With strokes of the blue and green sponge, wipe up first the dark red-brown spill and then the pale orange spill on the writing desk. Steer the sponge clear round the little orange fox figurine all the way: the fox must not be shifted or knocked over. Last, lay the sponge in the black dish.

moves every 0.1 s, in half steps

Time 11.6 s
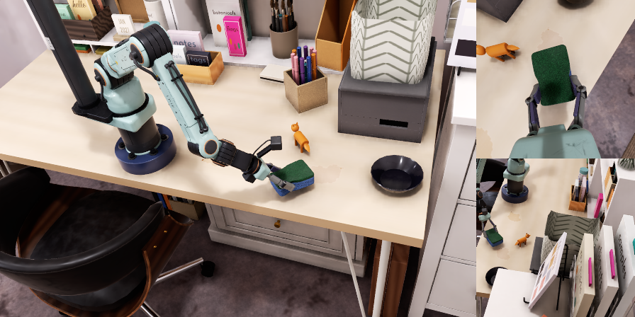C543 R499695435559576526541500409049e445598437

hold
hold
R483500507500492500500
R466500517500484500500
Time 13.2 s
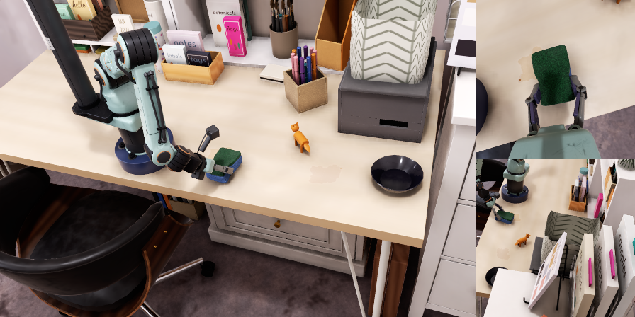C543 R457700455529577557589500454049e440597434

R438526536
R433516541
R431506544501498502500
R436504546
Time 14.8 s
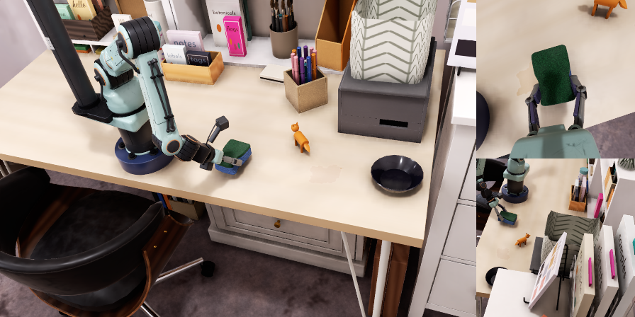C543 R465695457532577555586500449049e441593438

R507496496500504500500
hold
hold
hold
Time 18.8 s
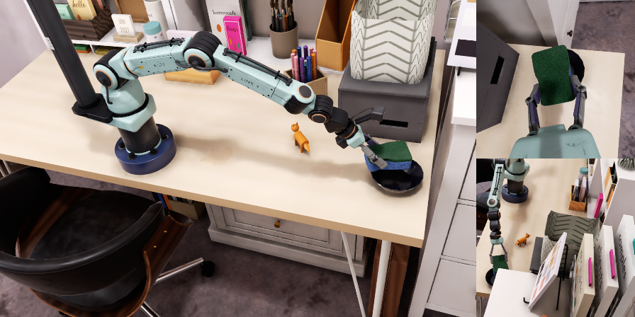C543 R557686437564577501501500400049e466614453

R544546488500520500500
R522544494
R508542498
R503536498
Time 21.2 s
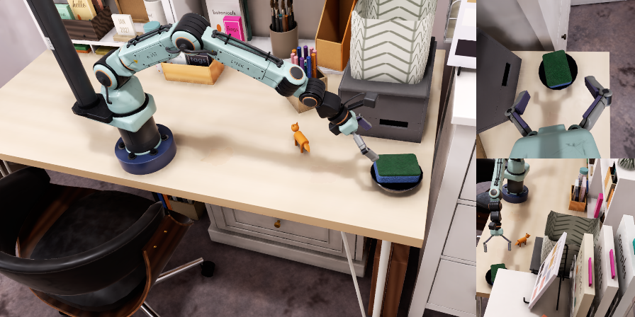C543 R551675436564577496494500400092e462604454

R491490501
hold
hold
hold
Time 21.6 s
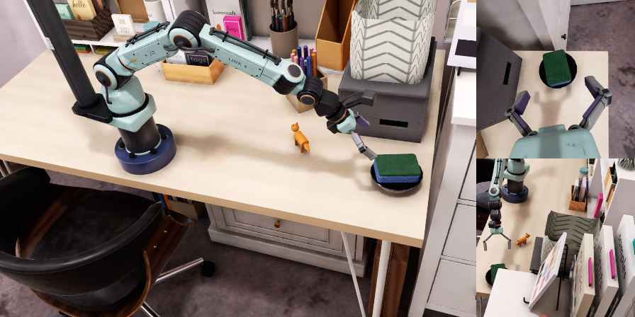C543 R550674436564577496494500400092e461602454

hold
hold
hold
hold
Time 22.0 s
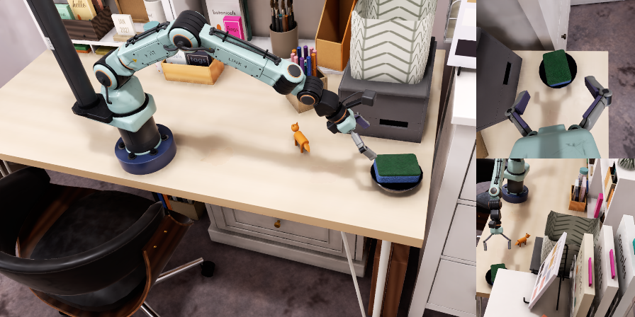C543 R550674436564577496494500400092e461602454

hold
hold
hold
hold
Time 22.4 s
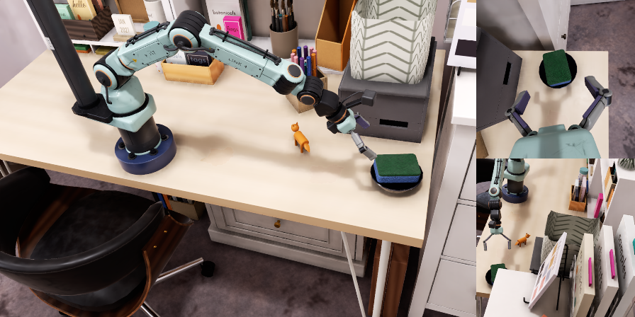C543 R550674436564577496494500400092e461602454

hold
hold
hold
hold
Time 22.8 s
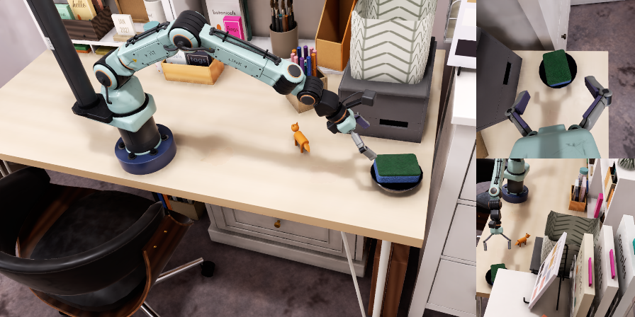C543 R550674436564577496494500400092e461602454

done
